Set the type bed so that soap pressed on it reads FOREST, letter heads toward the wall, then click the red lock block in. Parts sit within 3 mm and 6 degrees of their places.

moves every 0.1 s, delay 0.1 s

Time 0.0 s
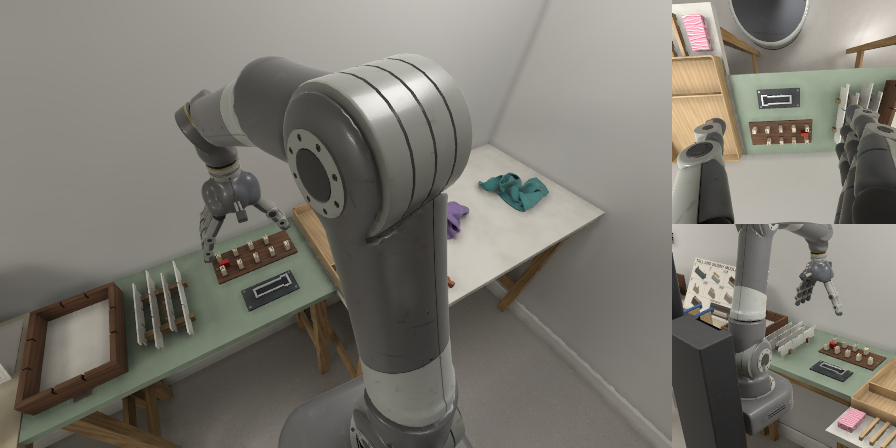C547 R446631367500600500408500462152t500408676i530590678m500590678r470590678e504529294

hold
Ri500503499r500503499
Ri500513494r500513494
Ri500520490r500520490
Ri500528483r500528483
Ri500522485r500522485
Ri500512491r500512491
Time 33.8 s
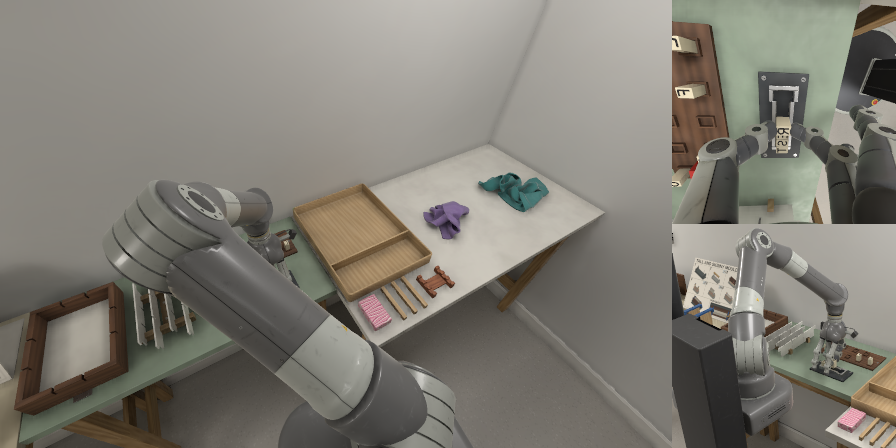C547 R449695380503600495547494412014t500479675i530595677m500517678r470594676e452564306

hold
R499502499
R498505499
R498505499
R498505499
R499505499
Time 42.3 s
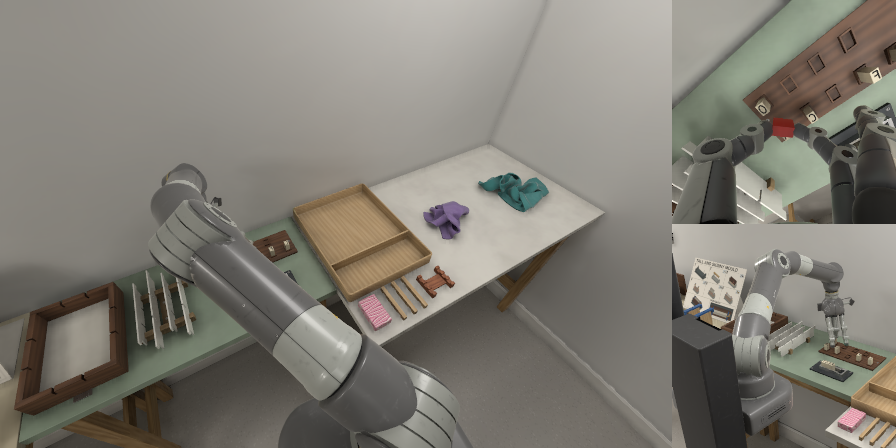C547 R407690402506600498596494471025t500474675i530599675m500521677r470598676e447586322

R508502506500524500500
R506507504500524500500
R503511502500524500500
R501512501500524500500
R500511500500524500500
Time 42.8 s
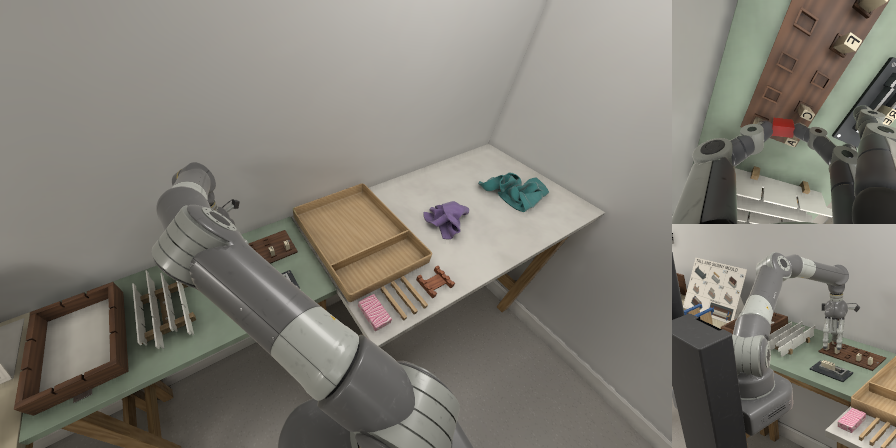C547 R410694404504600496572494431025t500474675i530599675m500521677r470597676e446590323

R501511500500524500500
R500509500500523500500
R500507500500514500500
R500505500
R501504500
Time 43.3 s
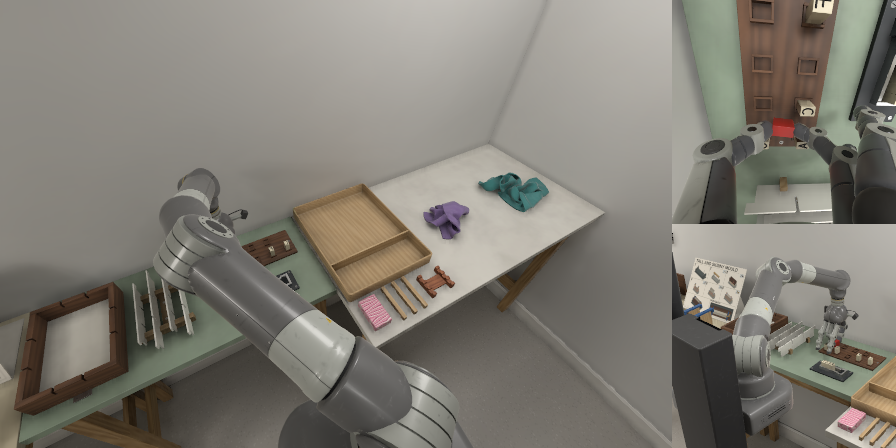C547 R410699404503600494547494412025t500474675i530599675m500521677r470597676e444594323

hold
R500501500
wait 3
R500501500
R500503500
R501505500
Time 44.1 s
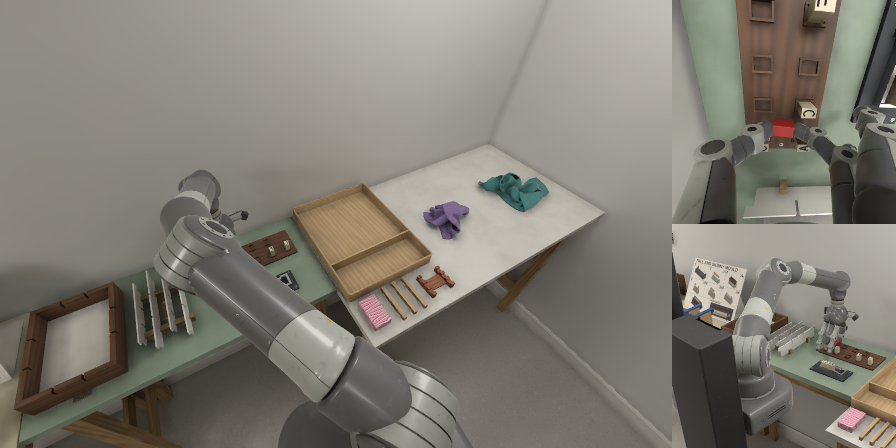C547 R410700404503600494548494412025t500474675i530599675m500521677r470597676e444595323

R501505500
R500504500
hold
hold
Rt500509497m500487496
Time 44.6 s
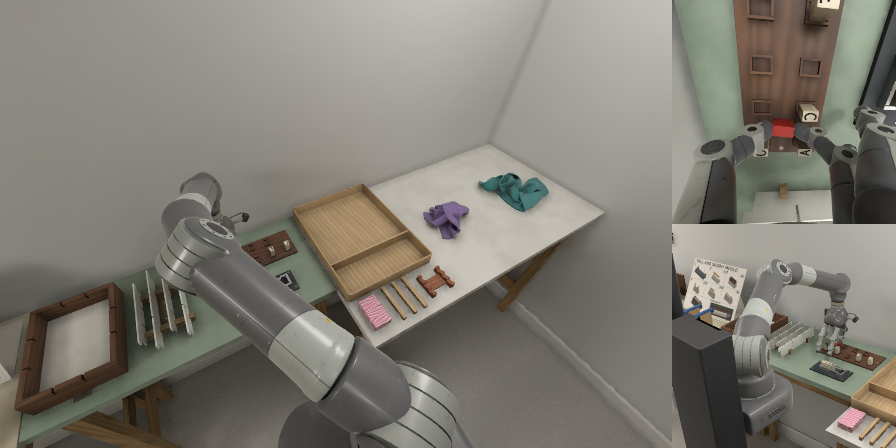C547 R410702404503600494548494412025t500474675i530599675m500522677r470597676e444596324

Rt500503499m500496499
Rt500499500m500501500
R500501500t500497500m500502500
R500501500500501500500t500496500m500502500
Rm500502500
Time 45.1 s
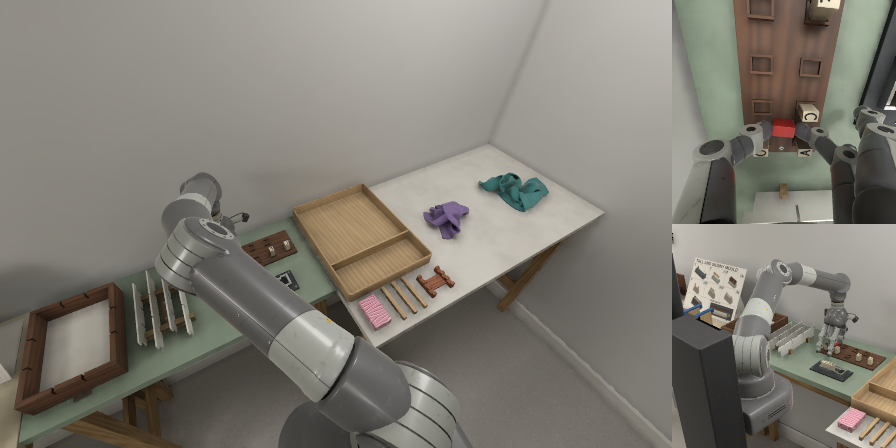C547 R410702404503600494547494412030t500471675i530599675m500524678r470597676e444596324

R500500500
Ri500512493m500503500r500512493
R500498500i500515491m500503500r500520488
R500490500i500514491m500503500r500520487
R498481500i500510493r500513490
R490475503i500506495r500506495
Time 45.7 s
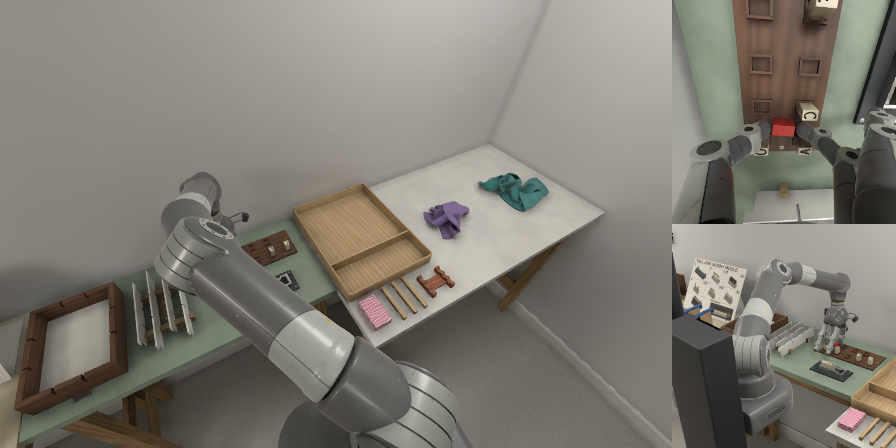C547 R410699404503600495547494412036t500469675i530614666m500528678r470617664e445594323

R482478506t500499501
R477490507i500505496
R479503506i500505496r500505496
R488508504i500505496r500505496
R496506502i500505496r500505496
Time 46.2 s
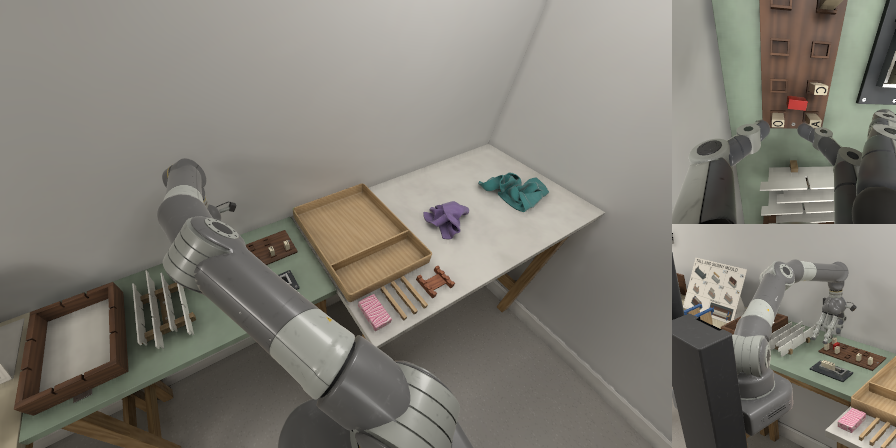C547 R400694407504600494547493412037t500468676i530620662m500529678r470621660e446601328

R500503500i500505495r500503497
hold
Ri500504496
Ri500503497r500501499
R500501500t500504500i500504496m500497500
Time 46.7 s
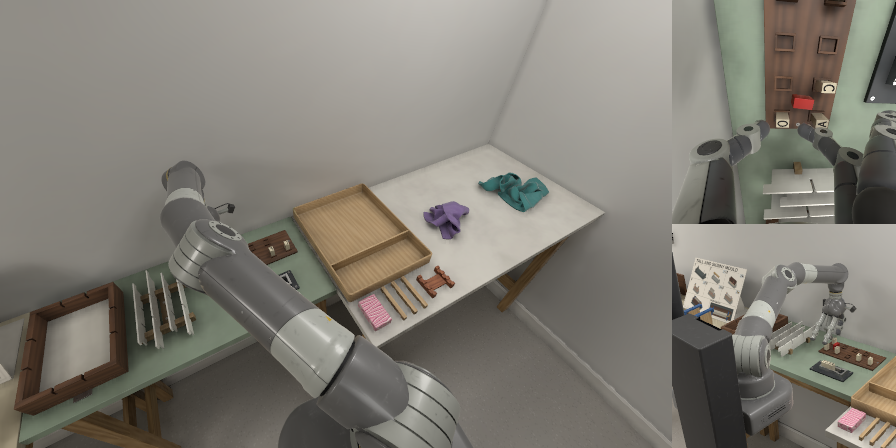C547 R399694407503600494547494412037t500468676i530620661m500529678r470624657e445601328

R500508500t500504499i500504497m500495499r500499501
R500515500t500503500i500505496m500497500r500501500
R500513501t500505499i500504497m500494499r500499501
R500508501t500509497i500497502m500488496r500494505
R500503500t500500501i500501499m500501500r500500499
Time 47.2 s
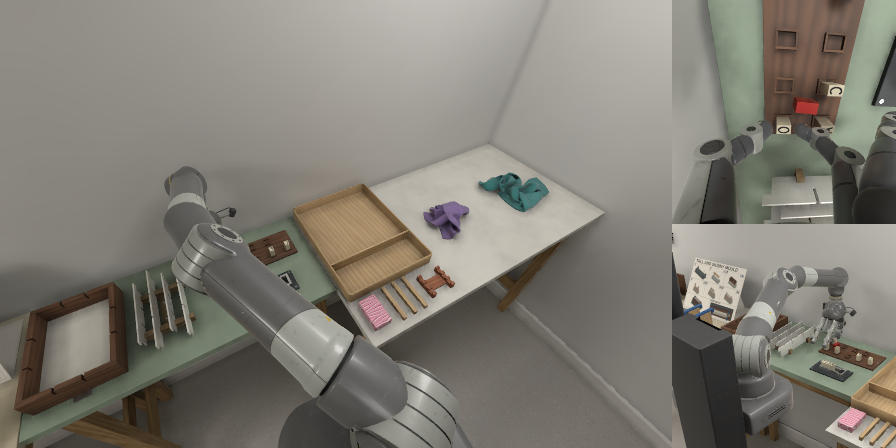C547 R399700407503600494547494412023t500475675i530622659m500521677r470621660e445605329

Rt500498501r500505496
Rt500496502m500508503
R500500500t500498500m500503501r500505496
Rt500505500m500496501
Rm500495500
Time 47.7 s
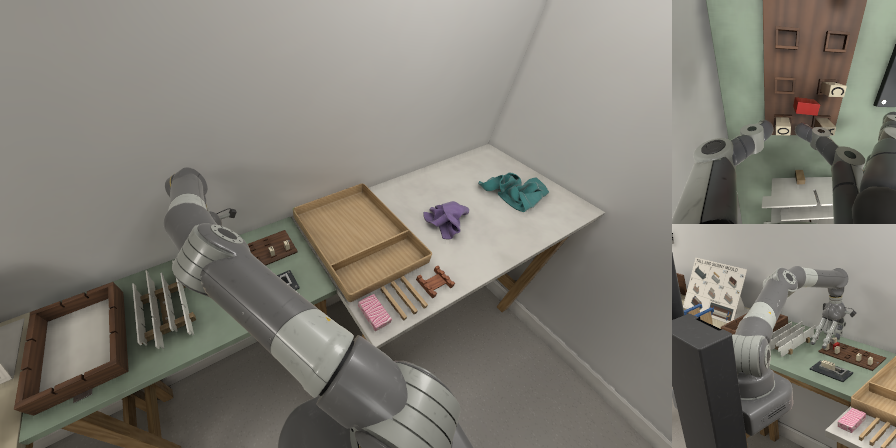C547 R399700407503600494547494412026t500475676i530624657m500524678r470624658e445605329

Rm500495500
Rt500505500m500494500
Rt500505500m500495500
Rt500502500m500499500
Rt500505498i500498501m500492497r500501499
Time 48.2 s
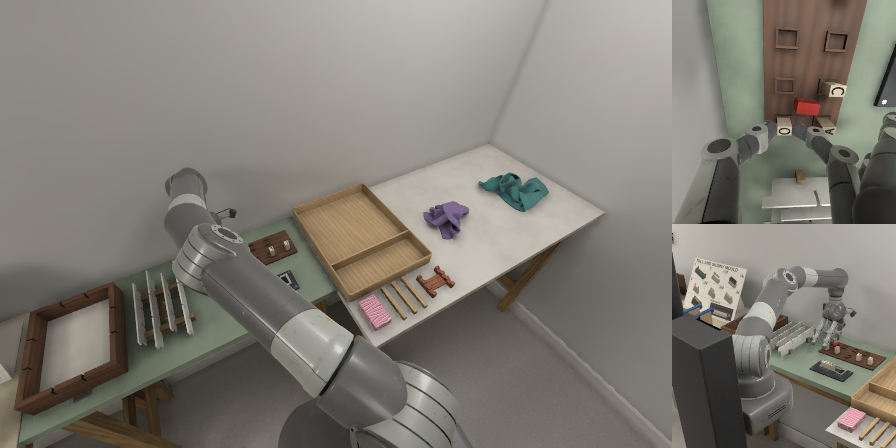C547 R399700407503600494547494412017t500479676i530624657m500520679r470623659e445605329

Rt500509496i500494505m500484493r500497503
R500498500t500513494i500493506m500479490r500493506
R500492500i500492506m500480492r500491507
R502484499t500513495i500492506m500480492r500491507
R507476497i500492506r500493505
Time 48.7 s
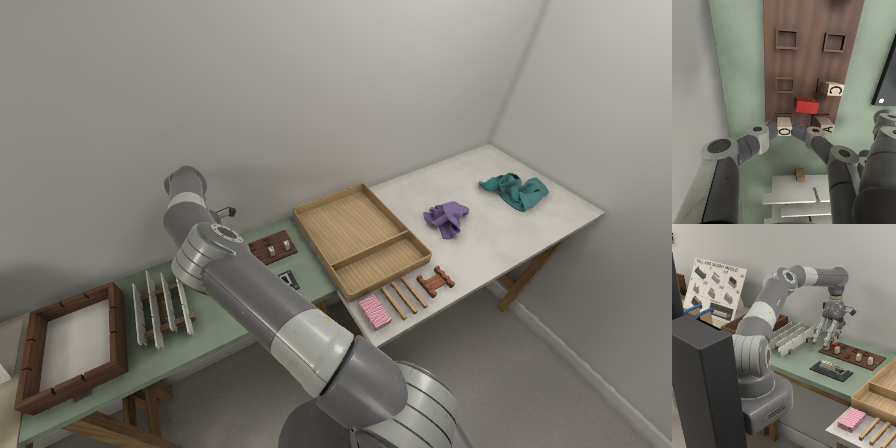C547 R400695407503600494547494412014t500481675i530614666m500518678r470613667e445602328

R514473494i500492505r500493505
R526481489i500492505
R537491484i500492505r500496502
R543497481i500492505r500499501
R545499480i500492504r500499500
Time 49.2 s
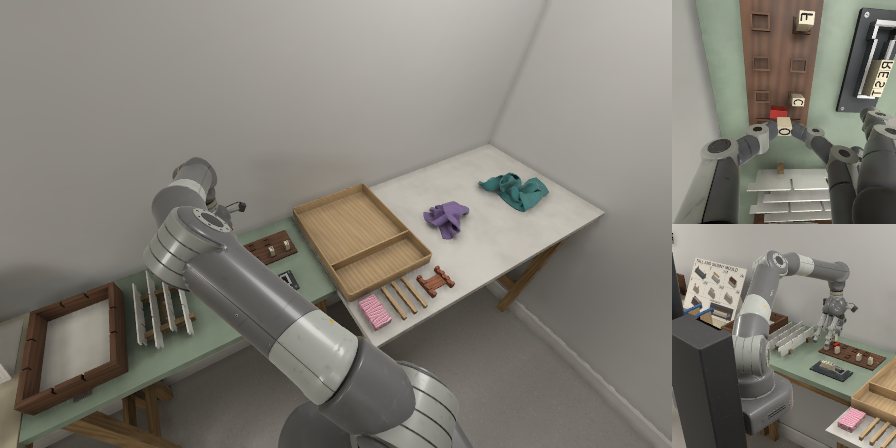C547 R417688399502600495547495412014t500481675i530602673m500518678r470607671e446583318

R546500480i500495502r500497502
R546500480e507474483
R546500480i500497501r500496502
R545500480r500499500
R544501481
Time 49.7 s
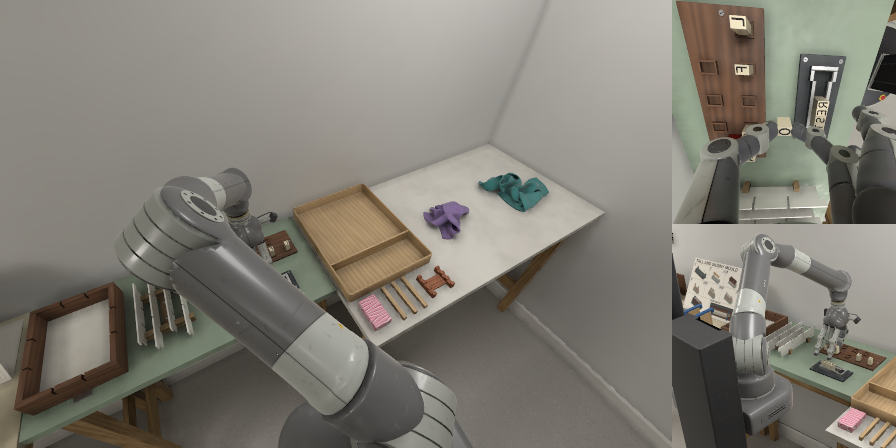C547 R440688389502600495547495412014t500481675i530596676m500518678r470602673e451567309

R541503482r500498501
R529509485r500496502
R514515489
R504515494
R500509498r500497501
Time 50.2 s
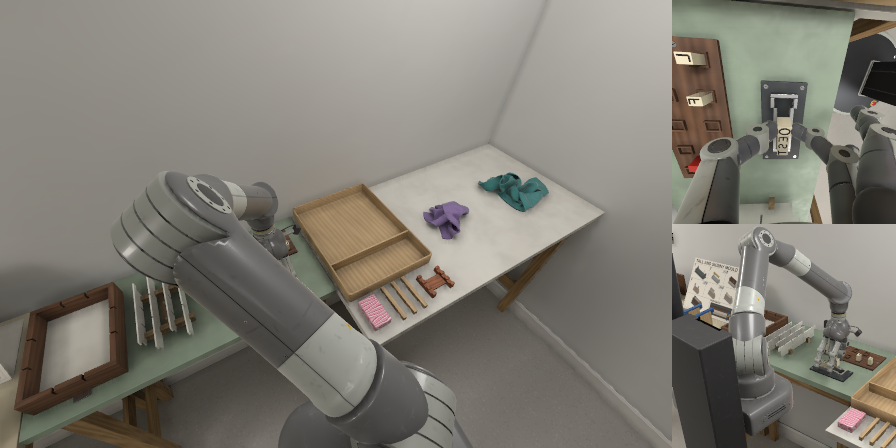C547 R453694381503600495547494412014t500481675i530595676m500518678r470599675e454563308

R499503499
Rr500497501
hold
hold
R500500500
R499502500
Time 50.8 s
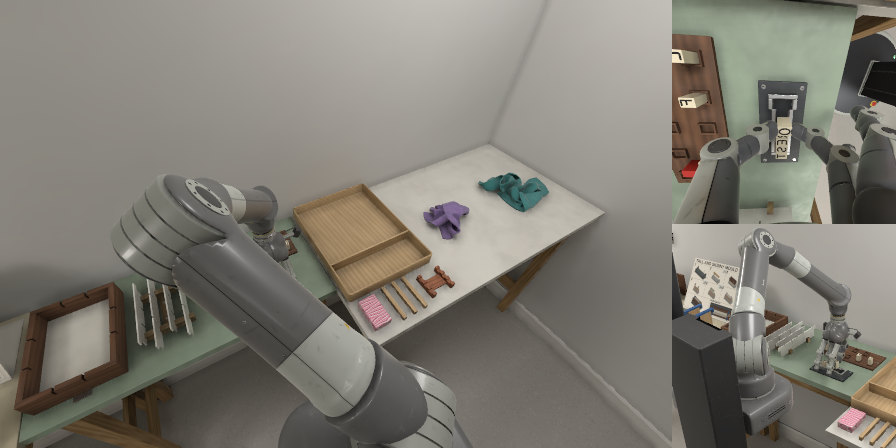C547 R452695381503600494547494412014t500481675i530595676m500518678r470596676e453564308

R498504500
R498505500
R499505499
R499505499
R499505499
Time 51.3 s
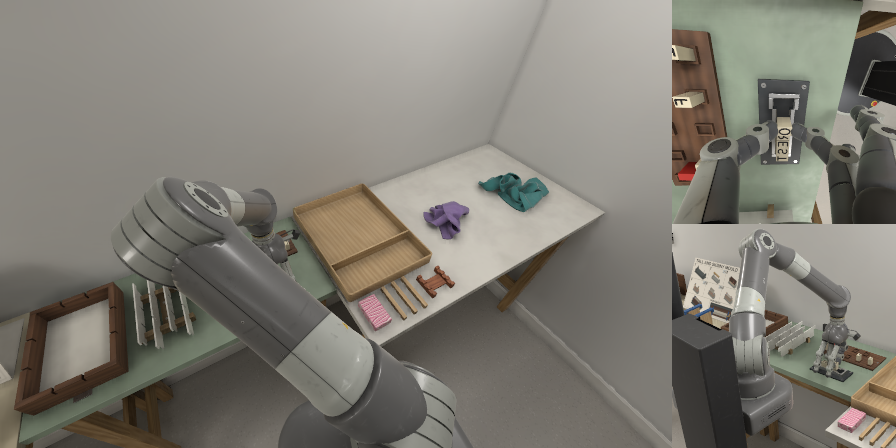C547 R451697381503600494547494412014t500481675i530595676m500518677r470596676e452566309

R499506500
R499506500
R499505500
R500503499
R500502499
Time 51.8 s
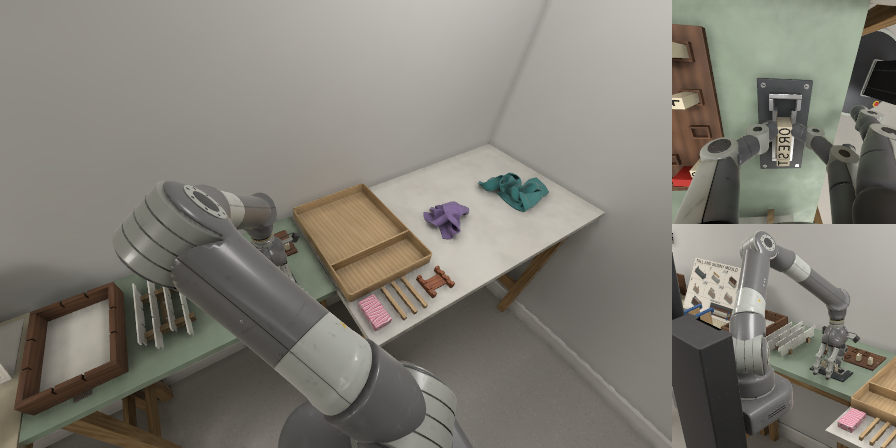C547 R451700381503600494547494412014t500481675i530595676m500518678r470596676e451567309

hold
R500500500
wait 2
Rt500507498m500488496
Rt500501500m500499500
Rt500499500m500501500
Rt500497500m500502500
Rt500496500m500503500
Rt500494500i500507497m500505500r500507497
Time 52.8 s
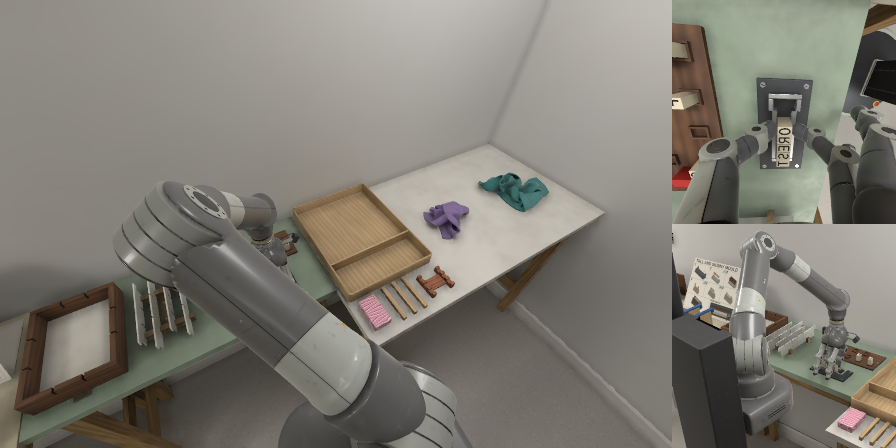C547 R451700381503600494547494412021t500477676i530595676m500522678r470596676e451567309

Ri500518490r500516491
Rt500496500i500520488r500519489
Ri500517488r500516489
Ri500513490r500514490
R500496500i500509493r500510492
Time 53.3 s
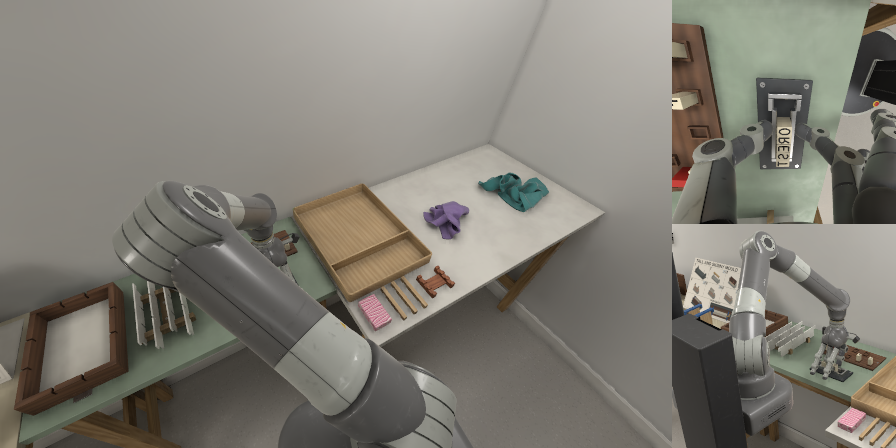C547 R451700381503600494547494412029t500473676i530618662m500525678r470618663e451567309

R500487500
R499481506i500503498r500502498
R496480518r500503497
R493484531
R490493541
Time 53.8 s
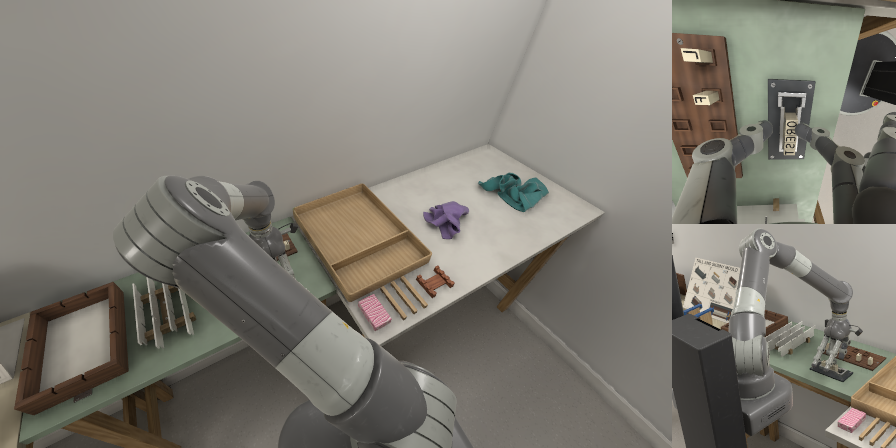C547 R449692388503600495547494412030t500472676i530625657m500525678r470622659e453566311

R489499546
R489501546
R490502541
R493504532
R496506521
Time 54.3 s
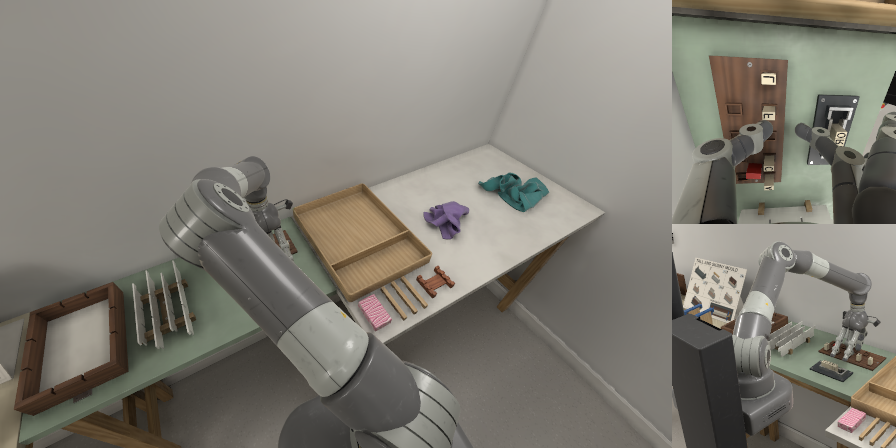C547 R444693412504600494547493412030t500472676i530625657m500525678r470622659e453580327

R497506509
R499505502
hold
hold
R500500500
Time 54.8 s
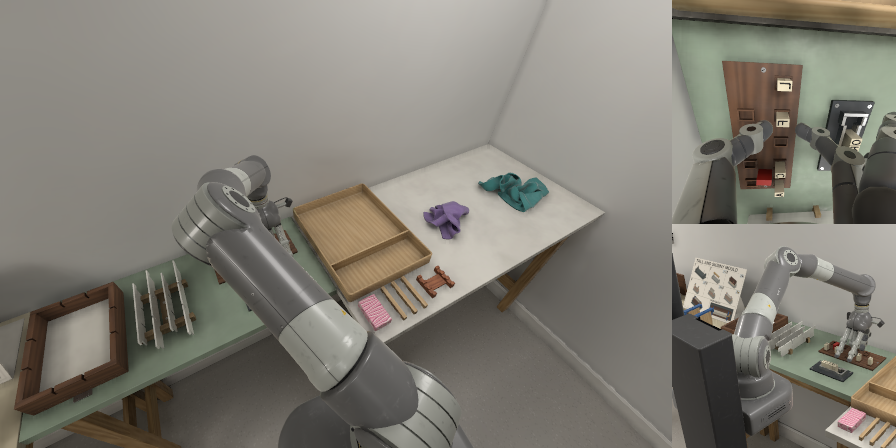C547 R444694413503600494547494412030t500472676i530625657m500525678r470622659e454583329

hold
R500503500
R500511500
R501515500
R500512500
R500506500
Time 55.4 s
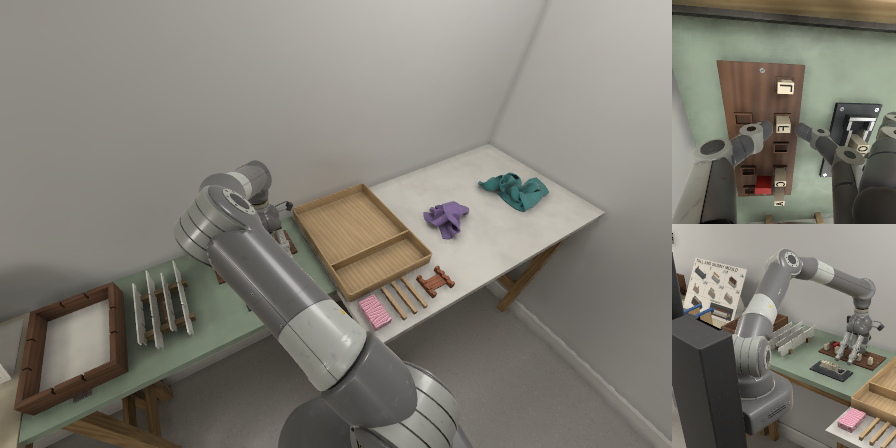C547 R443700413503600494547494412030t500472676i530625657m500525678r470622659e453586330

hold
hold
hold
Rt500505500m500495500r500502498
hold
Rt500505500m500495500
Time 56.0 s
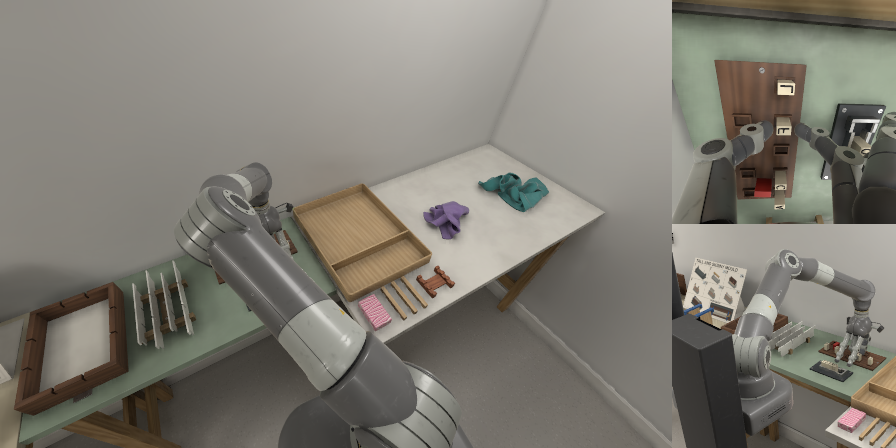C547 R444700413503600494547494412022t500476676i530625657m500521678r470621660e453586330

Rt500505500m500495500r500503497
Rt500505500m500495500
Rt500505500m500495500
Rt500504498i500499501m500493497r500503497
Rt500508497i500496504m500486494r500499500
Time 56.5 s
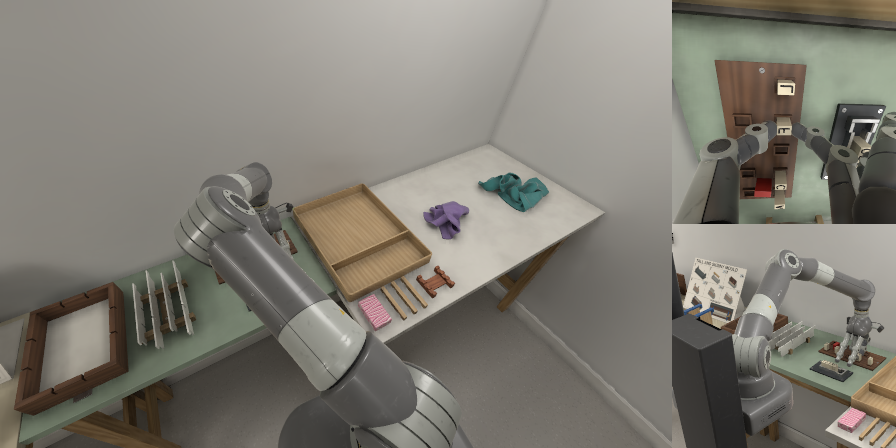C547 R444700413503600494547494412016t500479676i530624658m500518678r470620661e453586330

Rt500512494i500492507m500479490r500496503
Ri500491507m500481492r500494505
R500497500t500513495i500492506m500480492r500495504
R500491500i500492506r500496502
R501483498i500492505r500497502
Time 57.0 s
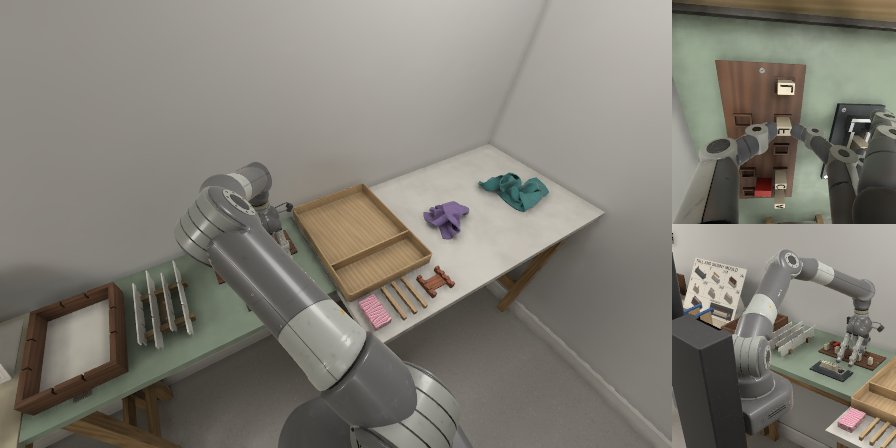C547 R444698413503600495547494412014t500480675i530613666m500517678r470611669e453585329

R502475495i500492505r500498501
R506475486i500494504r500494503
R512483473i500493504r500495503
R516492463r500494503
R517497460i500497501r500494503
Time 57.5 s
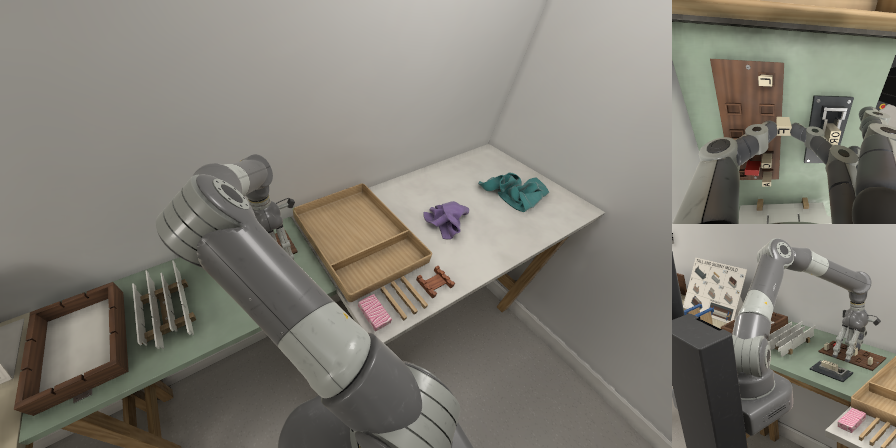C547 R449688400502600495547495412014t500480675i530601674m500517678r470603673e454572320

R517500460i500497501
R517503461i500497501r500495502
R513507467i500495502r500496502
R507513479i500495502r500496502
R502515490
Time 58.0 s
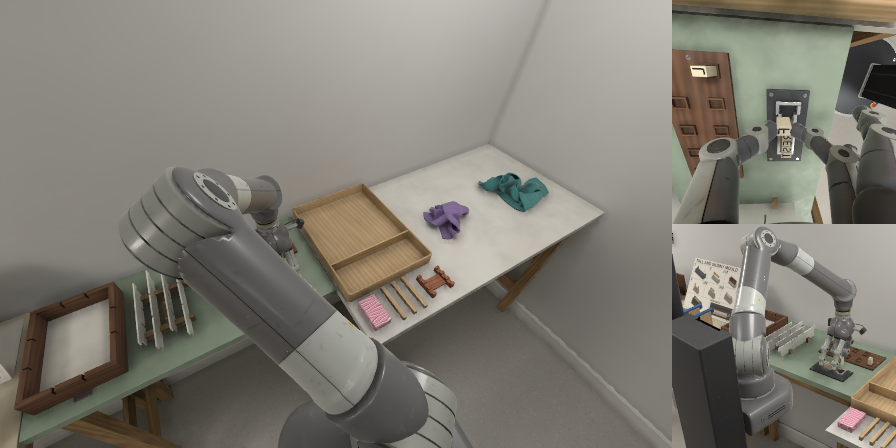C547 R455691384502600495547495412014t500480675i530596676m500517678r470596676e455562309

R501512497
R500506499
hold
hold
hold
R500501500
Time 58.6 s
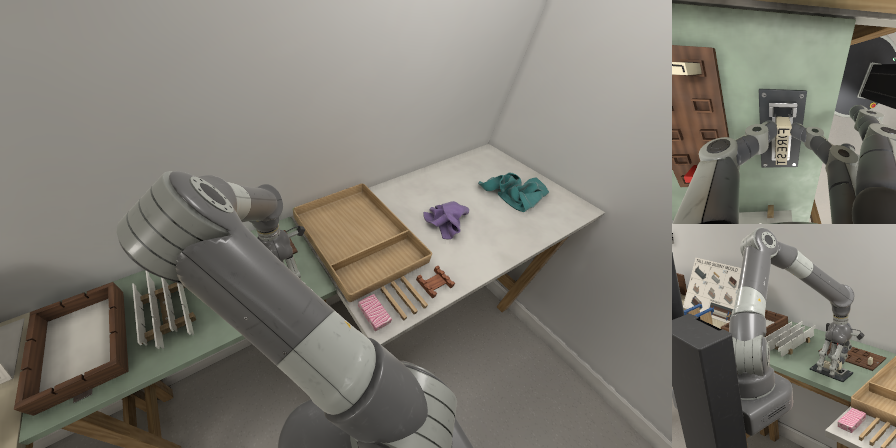C547 R455695383503600494547494412014t500480675i530594676m500517678r470595676e454564310

R499503499
R499505499
R499505499
R499505499
R499505500
